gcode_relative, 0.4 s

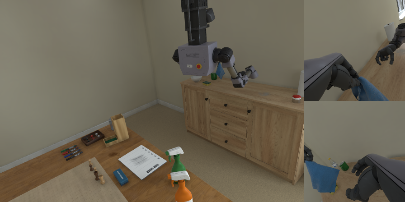R 620 -123 1012, -9 94 -32, 100 9 0, 45, tips 15 17 124, 23 77 125, 5 77 125, -11 40 66, -27 38 60. L 638 76 1152, 8 -24 -97, -73 65 -22, 0, tips 14 -38 125, 21 -50 126, 5 -49 126, -12 -43 56, -28 -40 51. Base. Camera -1523 -821 1737, 67 64 -39, 63 -76 -16

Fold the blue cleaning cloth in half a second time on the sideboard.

T2 G91 G1 X1.1 Y-4.9 Z1.4 A3.4 B-4.8 C-7.4 S0.0
